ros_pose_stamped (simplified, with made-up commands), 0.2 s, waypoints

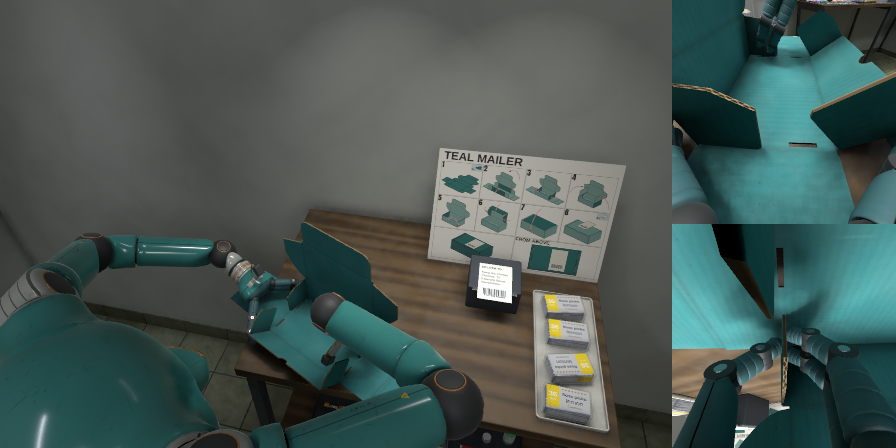R 504 -99 833, 42 1 -91, -2 100 1, 0, tips 0 -8 144, 12 7 147, -12 5 146. L 465 102 818, 2 -94 -35, -100 -1 -3, 126, tips 0 102 126, 12 -102 129, -12 -102 129. Base. Camera -24 -545 1791, 55 52 -65, 66 -75 -6
right_pose: {position: {x: 0.5042, y: -0.0986, z: 0.8332}, orientation: {x: -0.009, y: 0.976, z: 0.005, w: 0.218}}
right_gripper: {position: 0.0000}
right_thumb: {thumb_x: 0.0000, thumb_y: -0.0082, thumb_z: 0.1444}
right_index: {index_x: 0.0115, index_y: 0.0070, index_z: 0.1469}
right_middle: {middle_x: -0.0115, middle_y: 0.0053, middle_z: 0.1463}
left_pose: {position: {x: 0.4647, y: 0.1021, z: 0.8183}, orientation: {x: 0.576, y: -0.585, z: 0.414, w: 0.393}}
left_gripper: {position: 0.1261}
left_thumb: {thumb_x: 0.0000, thumb_y: 0.1018, thumb_z: 0.1256}
left_index: {index_x: 0.0115, index_y: -0.1019, index_z: 0.1290}
left_middle: {middle_x: -0.0115, middle_y: -0.1018, middle_z: 0.1290}
base: {forward: 0.0000, left: 0.0000, turn_left: 0.000}

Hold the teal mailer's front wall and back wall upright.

right_pose: {position: {x: 0.5054, y: -0.0999, z: 0.8269}, orientation: {x: -0.010, y: 0.977, z: 0.001, w: 0.211}}
right_thumb: {thumb_x: 0.0000, thumb_y: 0.0040, thumb_z: 0.1393}
right_index: {index_x: 0.0115, index_y: -0.0132, index_z: 0.1357}
right_middle: {middle_x: -0.0115, middle_y: -0.0037, middle_z: 0.1429}
left_pose: {position: {x: 0.4676, y: 0.0951, z: 0.8173}, orientation: {x: 0.578, y: -0.581, z: 0.416, w: 0.394}}
left_thumb: {thumb_x: 0.0000, thumb_y: 0.0896, thumb_z: 0.1359}
left_index: {index_x: 0.0115, index_y: -0.0958, index_z: 0.1326}
left_middle: {middle_x: -0.0115, middle_y: -0.0889, middle_z: 0.1370}
base: {forward: 0.0000, left: -0.0002, turn_left: 0.000}
